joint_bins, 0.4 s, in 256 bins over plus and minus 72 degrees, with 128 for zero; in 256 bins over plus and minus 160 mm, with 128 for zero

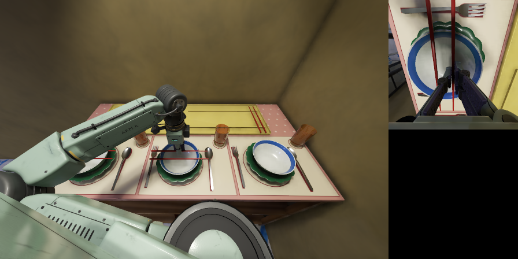R joints -104 99 75 134 -107 -94 39, 498 191 79, 0 0 -100, 94 33 0, 5. Torso joints 585. Base. Head 20 47. Camera 231 27 534, 64 23 -73, 34 -94 0

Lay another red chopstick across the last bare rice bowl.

128 128 128 128 128 128 128 42 128 128 128 128 128 128
